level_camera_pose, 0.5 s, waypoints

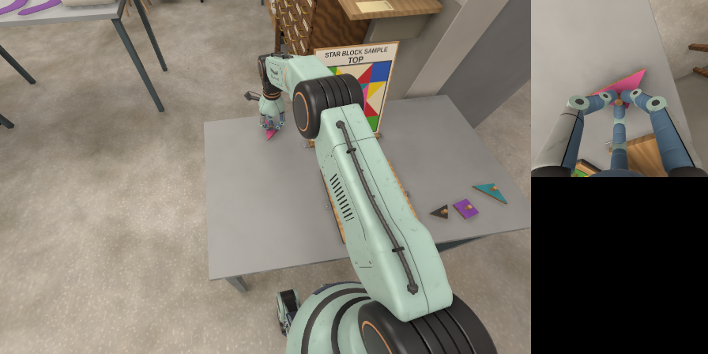R 23 696 630, 1 100 0, 78 0 62, 9, tips 0 -12 146, 10 5 147, -12 7 147. Base. Head -8 60. Camera 722, 0 87 50, 100 0 0
R506674408501600500578500562009t500500500i500500500m500500500 B500500500 E500500

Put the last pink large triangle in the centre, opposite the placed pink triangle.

R508661403501600500578499562000t500511494i486492491m514492491
